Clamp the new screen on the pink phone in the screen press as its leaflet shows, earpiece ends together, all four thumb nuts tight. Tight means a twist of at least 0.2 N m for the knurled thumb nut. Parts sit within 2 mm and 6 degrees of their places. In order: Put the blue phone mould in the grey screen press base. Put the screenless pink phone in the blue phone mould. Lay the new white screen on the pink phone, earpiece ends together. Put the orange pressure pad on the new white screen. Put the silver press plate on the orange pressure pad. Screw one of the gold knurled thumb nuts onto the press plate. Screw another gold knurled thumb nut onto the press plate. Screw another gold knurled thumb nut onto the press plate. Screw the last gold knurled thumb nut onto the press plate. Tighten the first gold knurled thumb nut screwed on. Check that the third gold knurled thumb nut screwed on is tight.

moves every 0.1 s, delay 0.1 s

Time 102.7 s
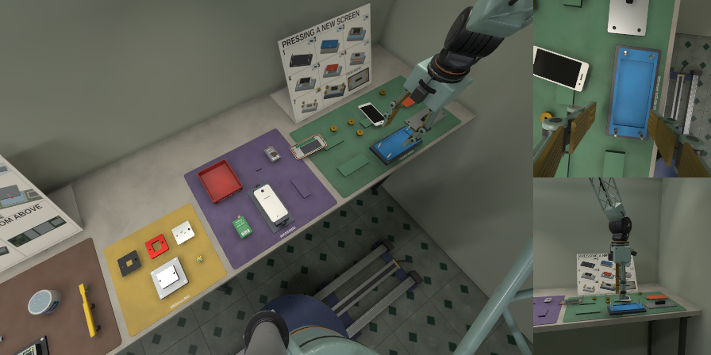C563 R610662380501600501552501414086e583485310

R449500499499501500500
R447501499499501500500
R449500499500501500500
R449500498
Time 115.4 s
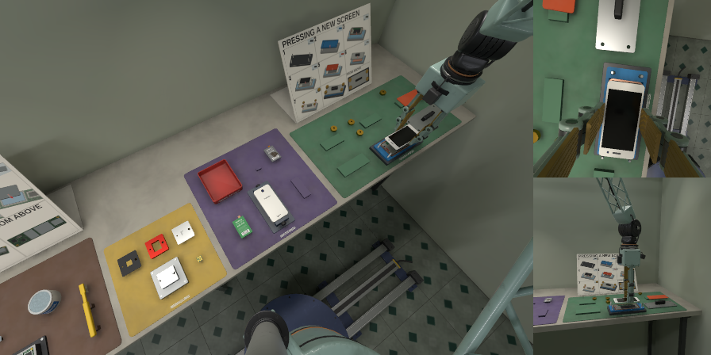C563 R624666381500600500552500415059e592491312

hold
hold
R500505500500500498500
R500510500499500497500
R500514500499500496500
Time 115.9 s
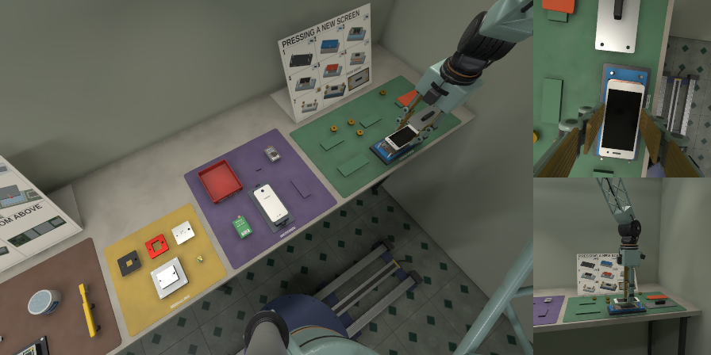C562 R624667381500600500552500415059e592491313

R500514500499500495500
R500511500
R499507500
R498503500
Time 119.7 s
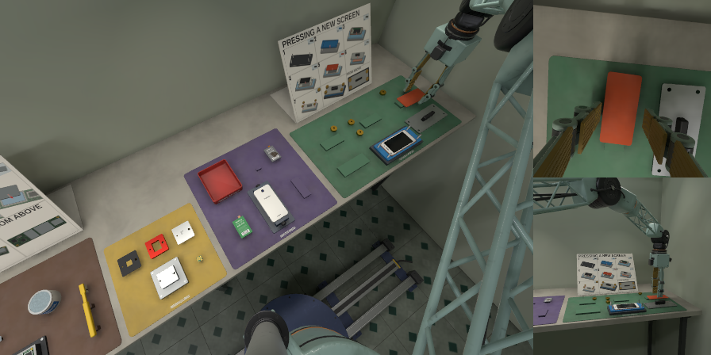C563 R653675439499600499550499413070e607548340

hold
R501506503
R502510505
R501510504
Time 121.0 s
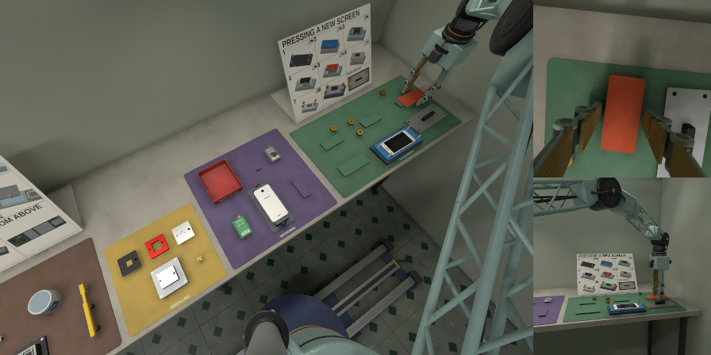C563 R654678441500600500550500413063e607551341

hold
hold
R500496500
R500489500
R499478498
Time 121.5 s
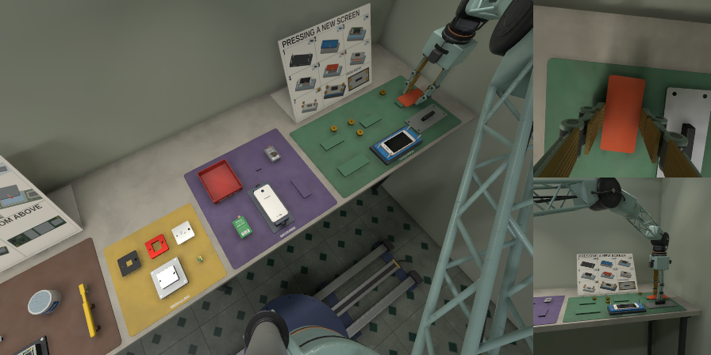C563 R653678441500600500550500413057e607550341

R498467495
R493466486
R485474471
R479489460499499501500
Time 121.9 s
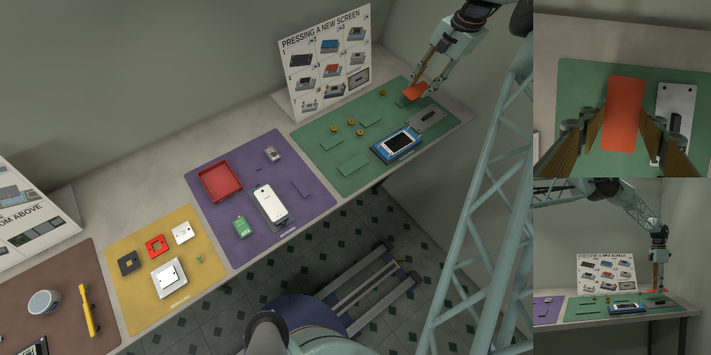C563 R652666438500600501550501413057e605539338

R476496456
R476501455498499501500
R476503455
R477502455497499501500
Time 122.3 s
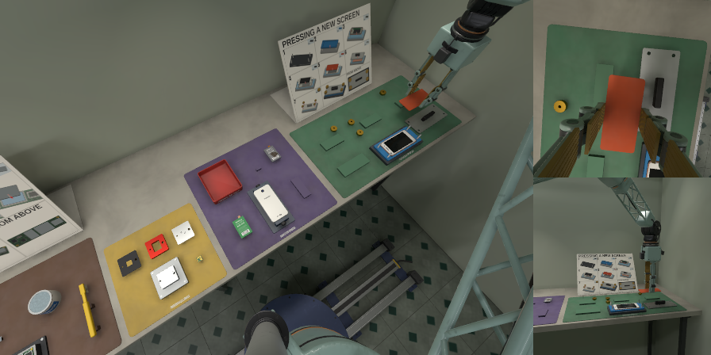C563 R642663420501600502551502414057e600515328

R476502455
R476502455
R477503455498499501500
R478503457
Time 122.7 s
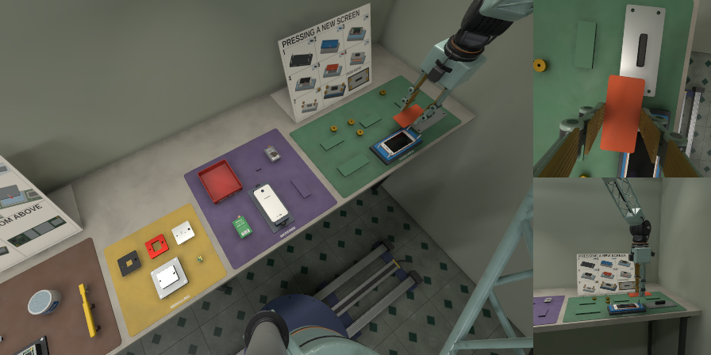C563 R632665400501600502552501415057e595500319

R479503460
R482502467
R488502476
R493501487
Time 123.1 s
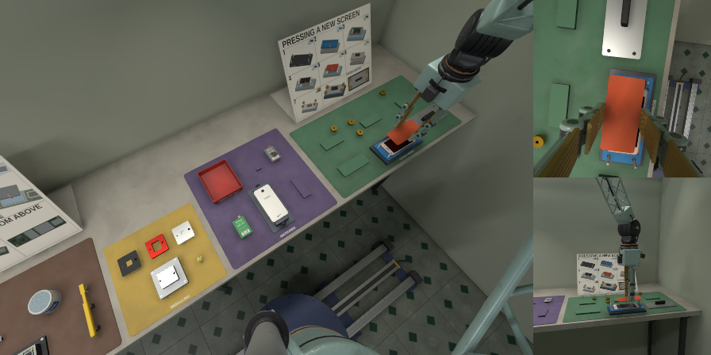C563 R623666383501600502553501415057e591490313

R498501496498499501500
R500500500
hold
hold
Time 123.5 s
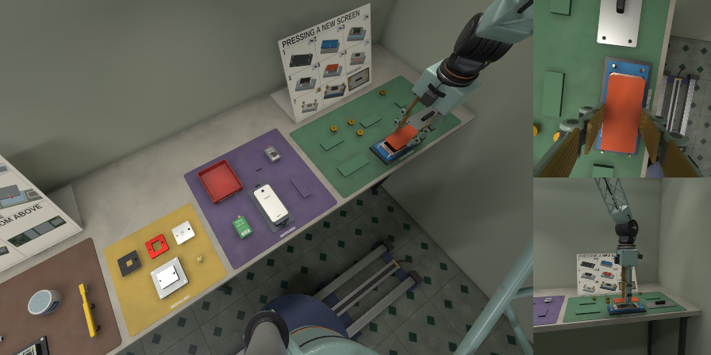C563 R621666380500600500554500416057e591489312

R500505500
R500511500
R500515501
R500515500
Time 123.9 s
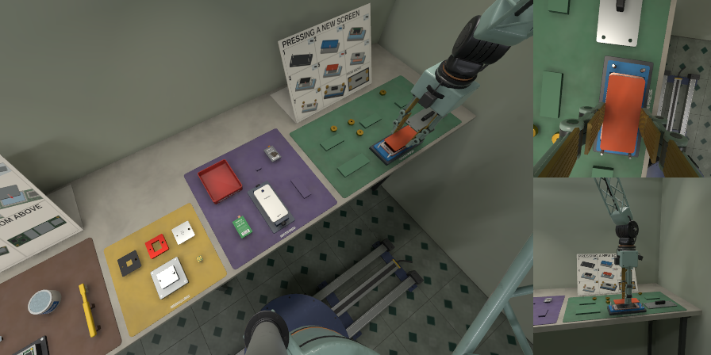C563 R621668380500600500553500416057e591491313

R500513500
R500508500500500500515
R500503500500500500511
hold
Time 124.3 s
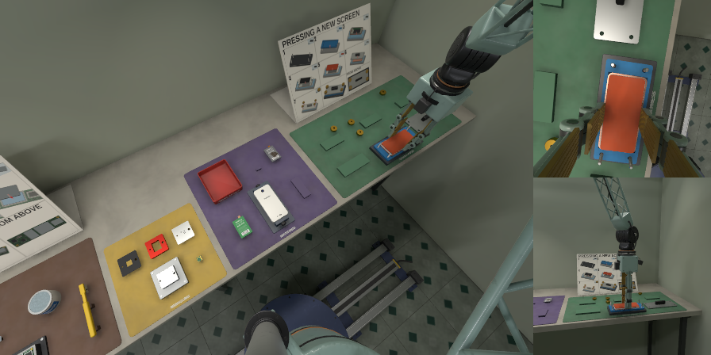C563 R621674380500600500553500416057e592494316

hold
hold
hold
R500493500
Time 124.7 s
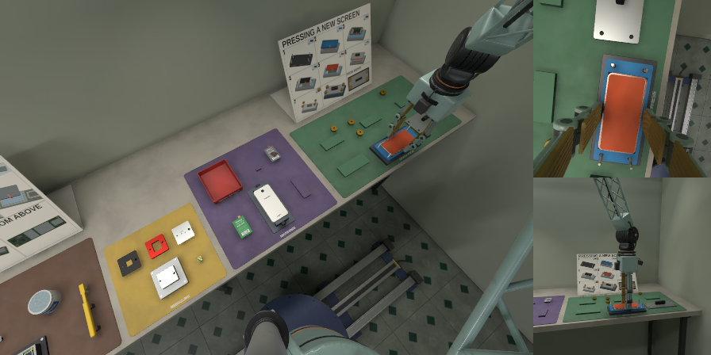C563 R621674380500600500553500416068e592494316

R501485501
R505474504
R512470510500500500491
R523479520
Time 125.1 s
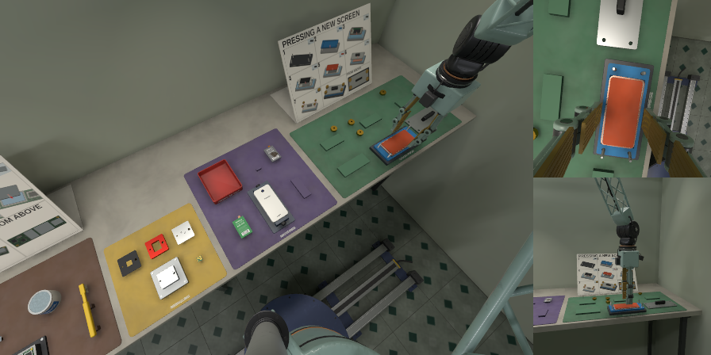C563 R623666381500600500554500416068e592491313

R533492529499500500484
R539501533499499500500
R539501533500499500492
R539501533
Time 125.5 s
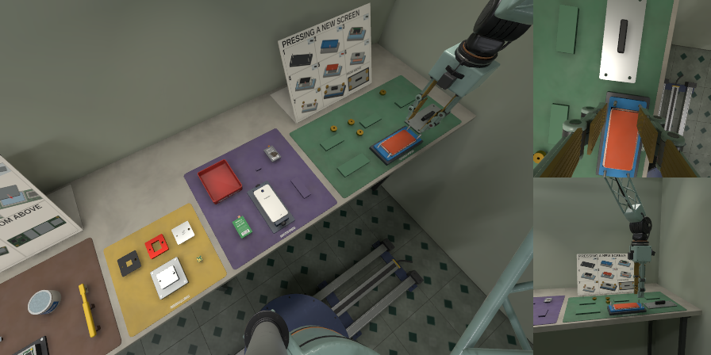C563 R637662393500600499554499416049e597496315

R539502534502499499493
R539502534
R537504532502499499496
R531515526
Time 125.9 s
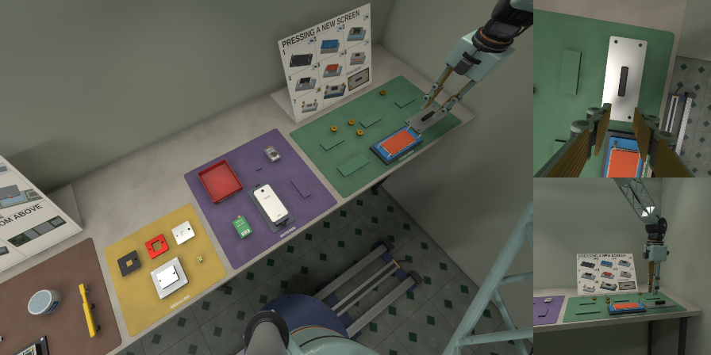C563 R653662407499600499555499417036e606510321

R523525520
R513526512
R505520504
R501510500
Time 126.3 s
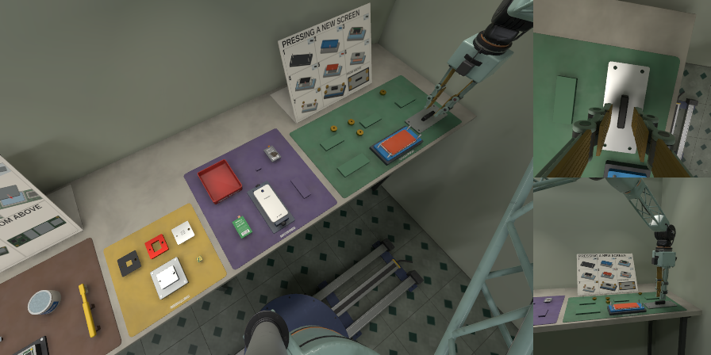C563 R661670414498600498555500417034e612525327

hold
R500501500
hold
hold
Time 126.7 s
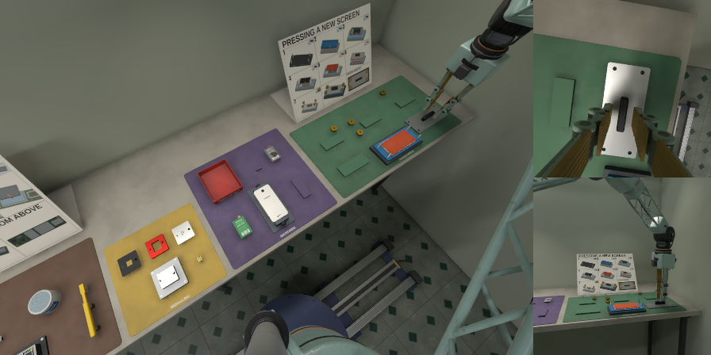C563 R662672414500600500555500417034e613525327

hold
R499505499
R498510498
R498513498
R499512499
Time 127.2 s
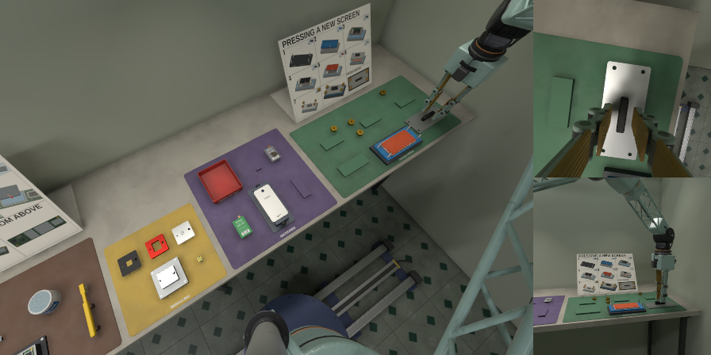C563 R661674414500600500555500417034e613526327

R500508500
R500503500
hold
R500499500500500500473
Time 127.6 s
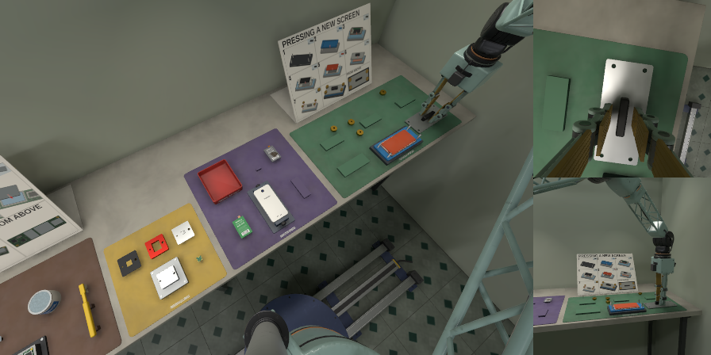C563 R661678414500600500555500417034e613527328

R500500500
hold
hold
hold
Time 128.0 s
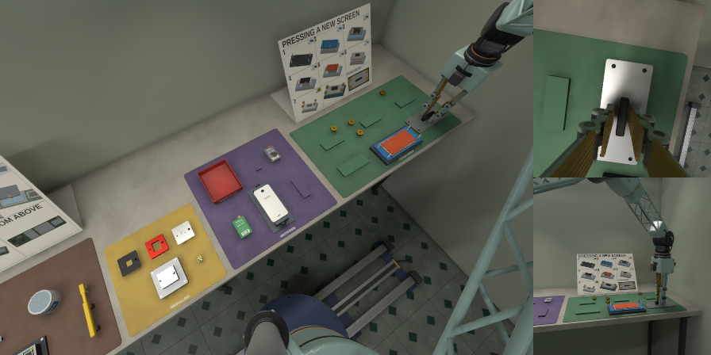C563 R661678414500600500555500417019e613527328

hold
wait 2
R500496500
R500489500
R499478500
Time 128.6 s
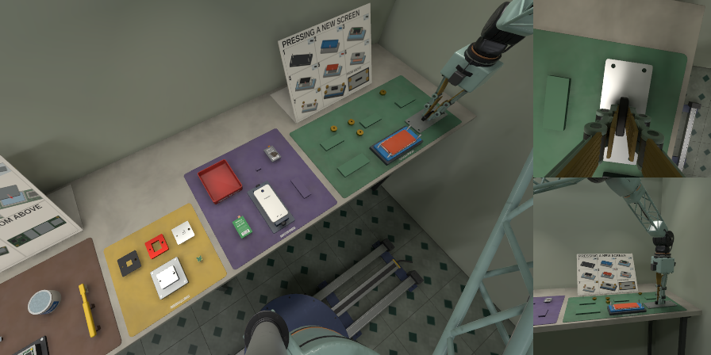C563 R661677413500600500555500417013e613527328

R499466499
R491462494
R478466486
R467478479499501500500
